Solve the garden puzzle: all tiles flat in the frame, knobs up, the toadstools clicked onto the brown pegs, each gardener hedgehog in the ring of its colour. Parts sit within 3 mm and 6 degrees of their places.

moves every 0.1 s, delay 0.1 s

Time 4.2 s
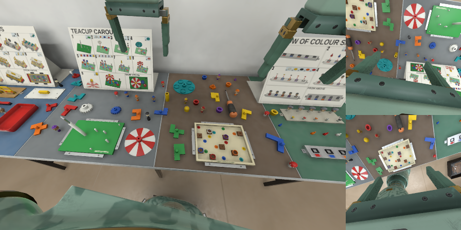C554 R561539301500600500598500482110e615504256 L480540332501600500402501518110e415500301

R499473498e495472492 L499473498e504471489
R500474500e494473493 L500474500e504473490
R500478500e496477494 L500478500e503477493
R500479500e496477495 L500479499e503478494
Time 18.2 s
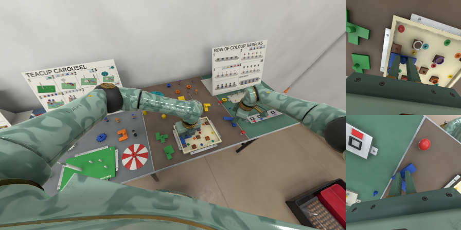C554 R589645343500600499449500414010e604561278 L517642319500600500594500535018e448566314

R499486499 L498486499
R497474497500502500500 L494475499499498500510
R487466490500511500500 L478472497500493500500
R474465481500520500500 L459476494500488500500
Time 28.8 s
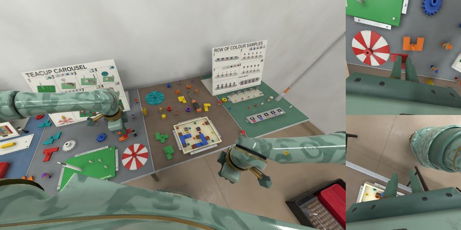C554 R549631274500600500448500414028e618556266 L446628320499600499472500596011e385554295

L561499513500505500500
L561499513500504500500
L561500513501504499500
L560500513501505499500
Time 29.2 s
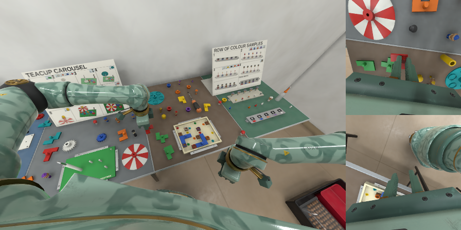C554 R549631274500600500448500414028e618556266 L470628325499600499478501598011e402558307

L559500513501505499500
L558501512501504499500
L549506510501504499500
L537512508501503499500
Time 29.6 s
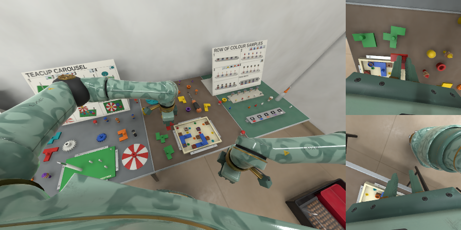C554 R549631274500600500448500414028e618556266 L496628330499600499485501599011e427560315

L521517505501502499500
L508518502
L500512500
hold
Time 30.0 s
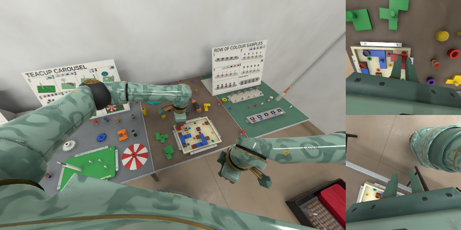C554 R549631274500600500448500414028e618556266 L507636333500600500488500599011e438565315

hold
hold
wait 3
L499500499
hold
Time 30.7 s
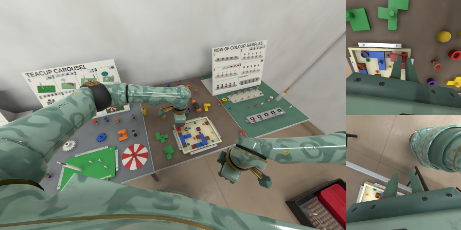C554 R549631274500600500448500414028e618556266 L507636333500600500488500599011e438565315

hold
hold
L500500500500499500500
L501500501500497500500
L501501501500497500500
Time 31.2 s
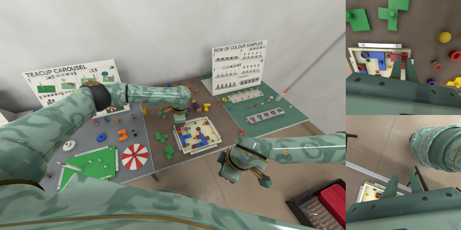C554 R549631274500600500448500414028e618556266 L507636333500600500487500599011e438565314

L500503500
L500504499
L500505500
L500505500
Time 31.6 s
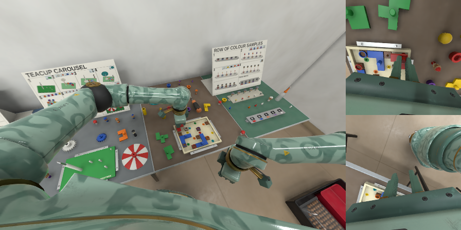C554 R549631274500600500448500414028e618556266 L507637333500600500485500599011e438566314

L500505500
L500505499
L500505499
L500505500
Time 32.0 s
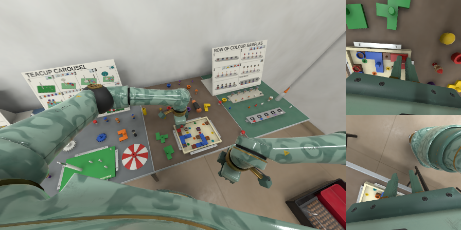C554 R549631274500600500448500414028e618556266 L507640333500600500485500599011e439568314

L500505500
hold
L499502499
hold
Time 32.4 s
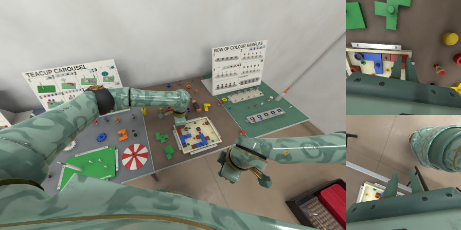C554 R549631274500600500448500414028e618556266 L507641333500600500485500599011e439569313

hold
L500500500
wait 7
L500500500500500500510
L500500500500500500507
hold
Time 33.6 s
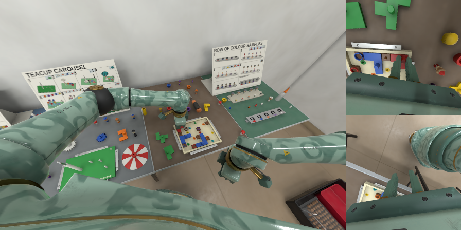C554 R549631274500600500448500414028e618556266 L507642333500600500485500599020e439569313

L500499499
L500497499
L498487500500500501500
R498500500 L495477499500499501510
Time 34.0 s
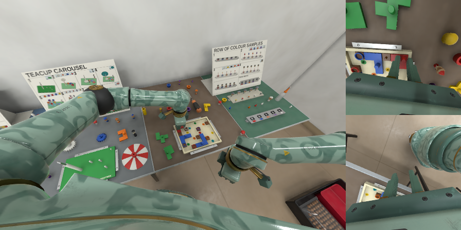C554 R549631274500600500448500414028e618556266 L507639333500600500485500599018e439567314

R490500503500499500500 L480475495500497500500
R479500508500498500500 L463477491500496500500
R466500513500497500500 L449486488499495500500
R458500517500496500500 L442494486499494500500
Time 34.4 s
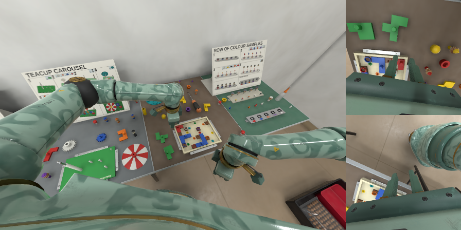C554 R543631277500600500450500413028e614558270 L496630330500600501480499598028e429562315

R452500520500496500500 L440499486499493501500
R448500521500496500500 L440500485499494501500
R447500522500495501500 L439500485499494500500
R448500521501495501500 L439500485499494500500
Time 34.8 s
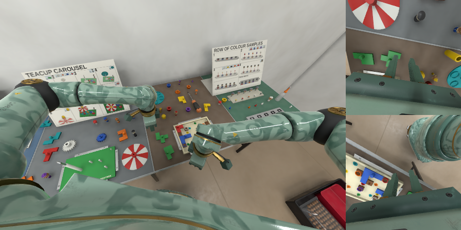C554 R521632285501600499455500411028e595561284 L470630325500600500471500596028e405559308

R449500520501496501500 L440500485499494501500
R452501520500496500500 L440500484499494501500
R460504517501496500500 L440500485500494501500
R468507513501497501500 L440499485500494500500
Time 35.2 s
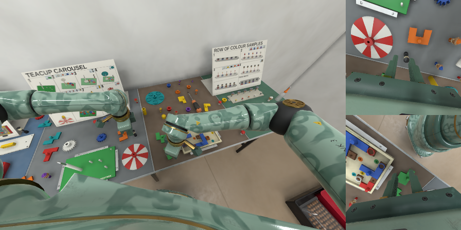C554 R500632294501600499461499408028e573562292 L444630318500600500463500593028e383555293

R481512508501498501500 L441499485499494500500
R492514504 L440499485499494501500
R498510502 L440499485500494501500
L441499485500494500500
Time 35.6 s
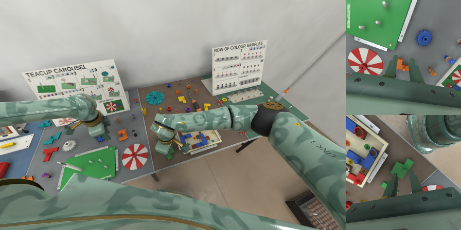C554 R492637297500600500464500407028e563565292 L418630312500600500454500589028e368547272

L440499485500494500500
L441499485500494500500
L441499486500494500500
L441499486499494501500e497489471
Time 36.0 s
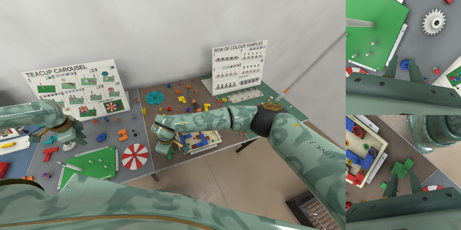C554 R492638297500600500464500407028e563565292 L388629306500600500446500584028e362536250

L441499486500494501500
L442499486500494500500
L443499485500494500500
L445500486500494501500
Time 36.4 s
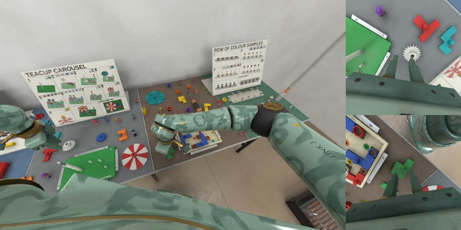C554 R492637297500600500464500407028e563565292 L365629300500600500439500579028e362532242

L454504489500495501500e500502494
L464509491500496500500
L478514495
L490516497500499501500
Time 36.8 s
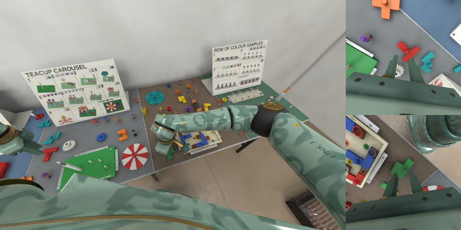C554 R492637297500600500464500407028e563565292 L347632296500600500434500575028e362533240

L497511499
hold
hold
hold
hold
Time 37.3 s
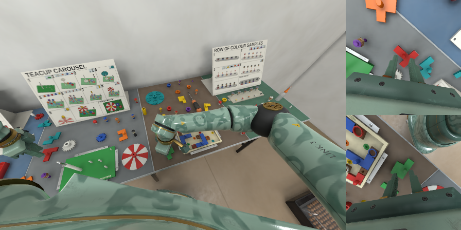C554 R492637297500600500464500407028e563565292 L345636296499600500433500575028e361534242

R499508498
R498516496
R499516497
R500511498500500500492
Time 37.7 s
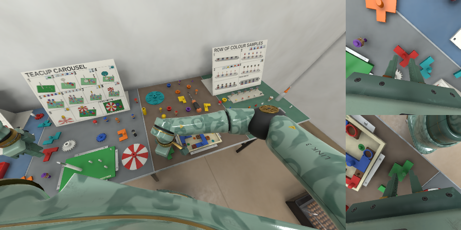C554 R492642296500600500464500407028e562567291 L345636296499600500433500575028e361534242

R500506499
R500502500500500501480
hold
hold
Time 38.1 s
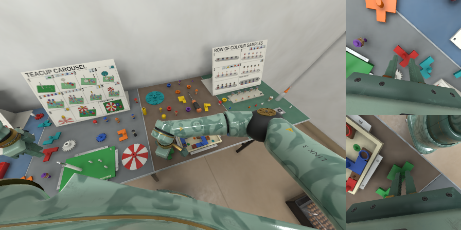C554 R492644296500600500464500407011e562569291 L345636296499600500433500574028e362534242

R500500500
R500498500
R500489500
R502477501500501500500
R507467507500511500500
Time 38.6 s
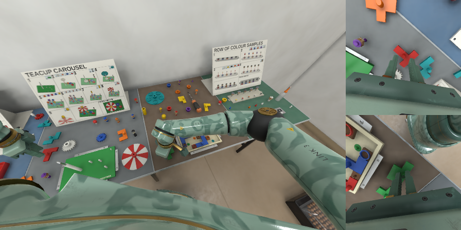C554 R492642296499600500464500407011e562568291 L345636296499600500433500574028e361534242

R515464516500522499500
R525475527500532499500e522492499
R532487536500538500500
R536496540500541500500
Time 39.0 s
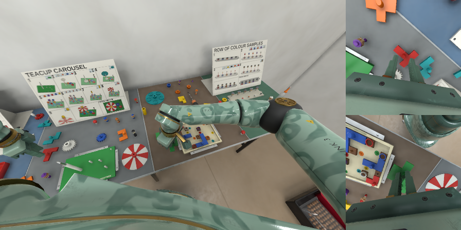C554 R498629303500600500438500422011e569562293 L345636296499600500433500574028e362534243

R537499541500541500500
R536499541501541500500
R536499540501540500500
R535501539501539500500
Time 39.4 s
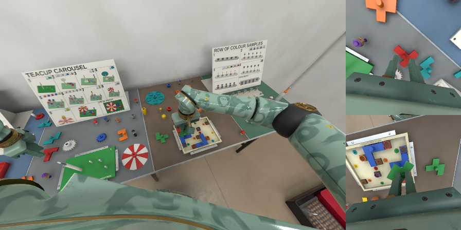C554 R514628321500600499404499474011e579564290 L345636296499600500433500574028e361534243

R534503538501539500500
R528509532501534500500
R521515523501527499500
R511518513501517499500
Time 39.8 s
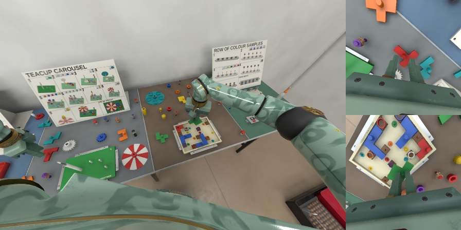C554 R528631337499600499405499530011e581565289 L345636296499600500433500574028e361534243

R504517505501508500500
R500511500
R499503499500500500500
hold
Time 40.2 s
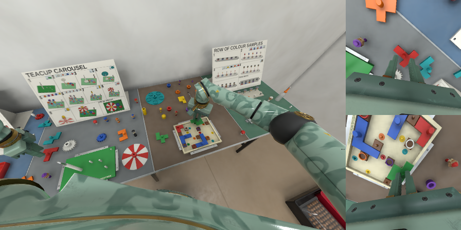C554 R532637341500600500411500546011e579569288 L345636296499600500433500574028e361534243

hold
R500500500
R500502500
R500504499500501500500
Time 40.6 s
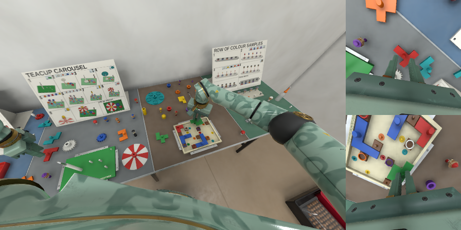C554 R531638341500600499411500546011e578569288 L345636296499600500433500574028e361534243

R500505499
R500505500500501500500
R500505500
R501505500
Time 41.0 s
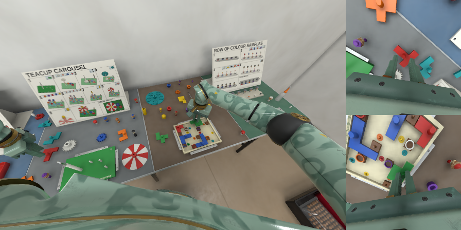C554 R531640341500600499412500547011e578570288 L345636296499600500433500574028e361534243

R501505500
R500505499
R500505499
R500505500
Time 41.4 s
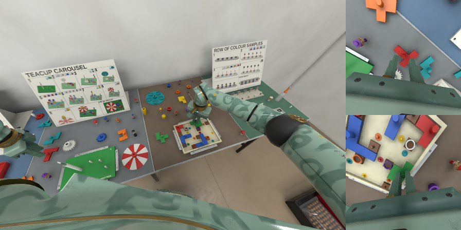C554 R531643341500600499412500547011e577571287 L345636296499600500433500574028e361534243

R500504500
hold
R500501500501500500500
hold
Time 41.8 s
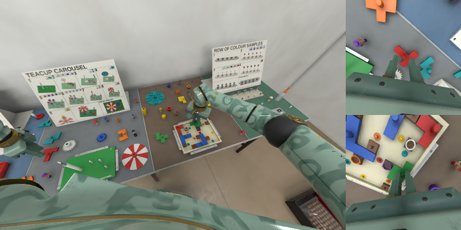C553 R531644341500600499412500547011e576572287 L345636296499600500433500574028e361534243

hold
L500505501
L501514502
L501517502500500499500
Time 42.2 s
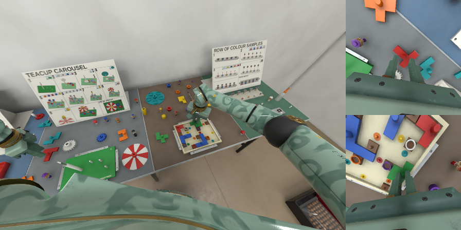C553 R531644341500600500412500547011e577572287 L345638296499600500433500574028e361535244

L500514501500500500492
L500509500
R500501500500500500510 L500504500501500500480
R500501500500500500507
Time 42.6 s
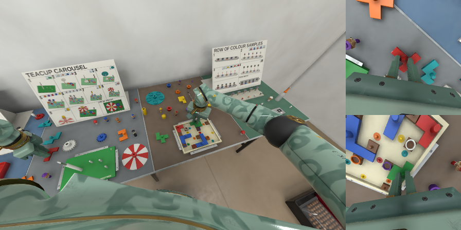C553 R531644341500600500412500547011e577572287 L346644297500600500433500574012e362537248

hold
R500491499 L500492499
R501480498501500500510 L501479499
R507474488501498500500 L510469501500502500500
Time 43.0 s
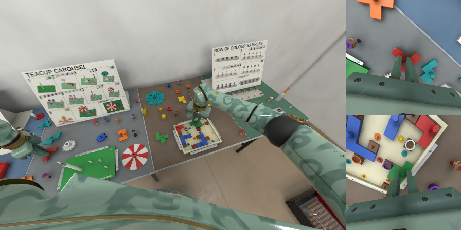C554 R531641341500600500412500547018e577572287 L346641297500600500433500574011e362537247

R515474474500495500500 L524464504499506500500e500491480
R522481461499492500500 L540470506499510500500
R527492451499491500500 L553484509500512499500
R530499447499491500500 L560496510500513499500
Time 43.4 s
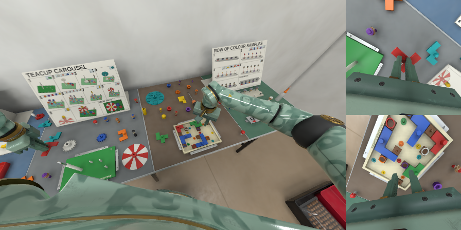C553 R538632328500600501408499539028e591567284 L358628299499600500442499581011e362532239

R530500447499491500500 L562499510500514500500
R530500447498490500500 L562500509500514500500
R530500446498490500500 L563500510500513499500
R528501447499491500500 L562500510500513499500
